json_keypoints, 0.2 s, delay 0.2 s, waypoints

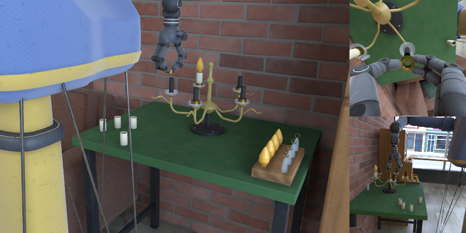R 641 50 248, -1 1 -100, -97 26 1, 24, tips 0 -26 159, 15 20 160, -15 21 161. Base. Camera -544 -728 520, 80 51 -32, 54 -84 2
{"arm": {"points": [641.5, 49.6, 368.5, 662.1, 44.6, 248.3, 619.4, 55.9, 248.6], "thumb": [0.0, -26.1, 158.5], "index": [15.2, 20.2, 160.3], "middle": [-15.2, 21.0, 160.6]}, "base": [0.0, 0.0, 0.000]}

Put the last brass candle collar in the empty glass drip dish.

{"arm": {"points": [640.8, 42.7, 359.6, 654.5, 39.0, 239.5, 625.3, 46.6, 239.7], "thumb": [0.0, -21.8, 157.0], "index": [15.2, 16.3, 158.4], "middle": [-15.2, 16.1, 158.6]}, "base": [-0.5, 0.5, 0.000]}
